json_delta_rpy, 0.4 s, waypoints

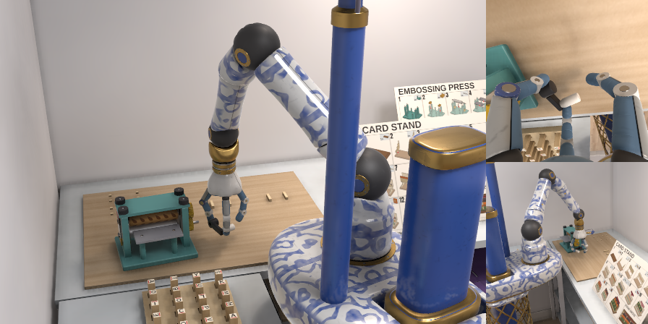R 447 124 66, 0 1 -100, -80 -60 0, 67, tips 0 -40 147, 36 21 147, -37 21 147. Base. Camera -883 790 935, 80 -43 -43, -48 -88 -1

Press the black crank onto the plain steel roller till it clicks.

{"arm": {"position": {"x": 21.7, "y": -18.2, "z": 9.4}, "rotation": {"roll": 0.0, "pitch": 0.0, "yaw": 26.0}, "grip": 0.36, "thumb": {"thumb_x": 0.0, "thumb_y": 9.5, "thumb_z": -1.9}, "index": {"index_x": -0.3, "index_y": -0.1, "index_z": 0.0}, "middle": {"middle_x": 8.5, "middle_y": -12.3, "middle_z": -2.6}}}
